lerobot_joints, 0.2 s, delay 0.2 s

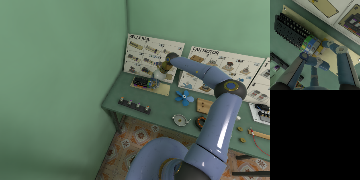R joints 19 69 70 80 129 -62 -43, 581 240 39, -3 32 -95, 2 -95 -32, 47, tips 0 28 103, 30 14 149, -31 13 149. Torso joints 470. Base. Head 20 53. Camera 10 177 687, 57 21 -80, 35 -94 0
{"j1.pos": 19.5, "j2.pos": 68.6, "j3.pos": 70.1, "j4.pos": 79.7, "j5.pos": 129.1, "j6.pos": -62.4, "j7.pos": -43.2, "grip.pos": 33, "thumb_x.pos": 0.0, "thumb_y.pos": 28.3, "thumb_z.pos": 102.8, "index_x.pos": 29.8, "index_y.pos": 13.9, "index_z.pos": 149.0, "middle_x.pos": -31.1, "middle_y.pos": 13.5, "middle_z.pos": 149.1, "t1.pos": 470.2, "forward.pos": 0.0, "left.pos": 0.0, "turn_left.pos": 0.0, "pan.pos": 20.2, "tilt.pos": 52.8}

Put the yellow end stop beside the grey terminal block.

{"j1.pos": 19.5, "j2.pos": 68.7, "j3.pos": 70.1, "j4.pos": 79.7, "j5.pos": 129.1, "j6.pos": -62.3, "j7.pos": -43.2, "grip.pos": 49, "thumb_x.pos": 0.0, "thumb_y.pos": 28.2, "thumb_z.pos": 102.8, "index_x.pos": 45.3, "index_y.pos": 22.8, "index_z.pos": 149.0, "middle_x.pos": -46.3, "middle_y.pos": 22.4, "middle_z.pos": 149.2, "t1.pos": 470.2, "forward.pos": 0.0, "left.pos": 0.1, "turn_left.pos": 0.0, "pan.pos": 20.2, "tilt.pos": 52.8}
